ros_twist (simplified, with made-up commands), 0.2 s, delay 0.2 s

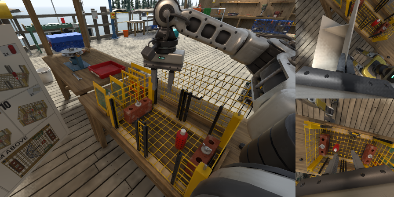R 361 -331 1131, -1 0 -100, 86 50 -1, 40. L 360 128 1296, 19 -29 -94, -83 -56 0, 3. Base. Head -40 36. Camera 106 -56 1354, 62 -52 -59, -64 -77 0

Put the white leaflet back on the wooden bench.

right_twist: {linear: {x: -0.002, y: -0.002, z: 0.000}, angular: {x: 0.00, y: 0.00, z: 0.00}}
right_gripper: {position: 0.040}
left_twist: {linear: {x: 0.000, y: 0.000, z: 0.000}, angular: {x: 0.00, y: 0.00, z: 0.00}}
left_gripper: {position: 0.000}
cmd_vel: {linear: {x: 0.003, y: 0.000}, angular: {z: -0.20}}
head: {pan: 0.00, tilt: 0.00}
